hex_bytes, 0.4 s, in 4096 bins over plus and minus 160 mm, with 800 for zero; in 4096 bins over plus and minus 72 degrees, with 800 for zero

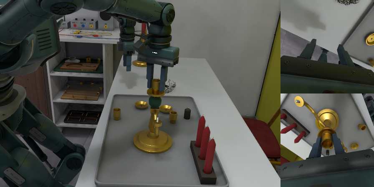R 59 307 742, 0 100 0, -89 0 46, 30. L -48 397 1180, 0 100 0, 25 0 -97, 60. Base. Camera 519, 1 41 91, 100 -4 0

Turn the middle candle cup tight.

8028067EB7FF802767CEC800800800800800800742800800800
